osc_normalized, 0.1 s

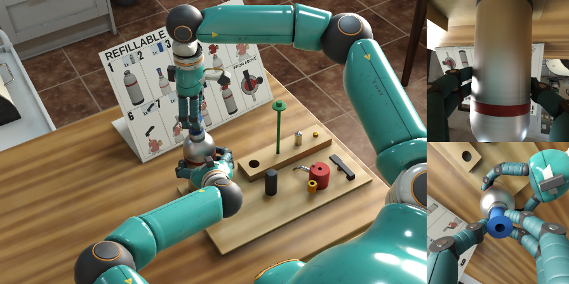R 545 -231 1082, -3 3 -100, -50 86 4, 15, tips 0 -16 145, 12 16 146, -12 15 146. L 537 -232 959, 74 -51 -44, 56 83 -1, 64, tips 0 45 145, 12 -36 147, -12 -36 146. Base. Camera -118 390 1916, 50 -50 -71, -75 -66 -6

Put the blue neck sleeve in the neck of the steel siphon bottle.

[-0.003, -0.001, -0.029, 0.000, 0.000, 0.000, 0.99, 0.000, 0.000, 0.000, 0.000, 0.010, 0.003, 0.000, 0.010, 0.000, 0.000, 0.000, 0.000, 0.000, 0.000, 0.000, 0.21, 0.000, 0.000, 0.000, 0.000, 0.000, 0.000, 0.000, 0.000, 0.000, 0.000, 0.000, 0.000]
